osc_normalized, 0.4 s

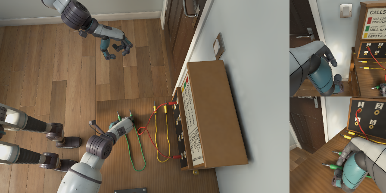R 540 81 -1, -17 46 -87, 93 36 1, 3, tips 25 39 133, 27 71 136, 9 54 93. L 534 318 232, 18 -42 -89, -91 -41 1, 14, tips 24 -34 133, 26 -83 135, 9 -54 93. Base. Camera 649 -205 1078, 1 37 -93, 100 3 2

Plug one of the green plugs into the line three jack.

[0.000, 0.000, 0.000, 0.000, 0.000, 0.000, 1.00, 0.009, 0.052, -0.026, 0.014, -0.053, -0.037, 0.002, -0.003, -0.022, 0.000, 0.000, 0.000, 0.000, 0.000, 0.000, 0.76, 0.000, 0.000, 0.000, 0.000, 0.000, 0.000, 0.000, 0.000, 0.000, 0.000, 0.000, 0.000]
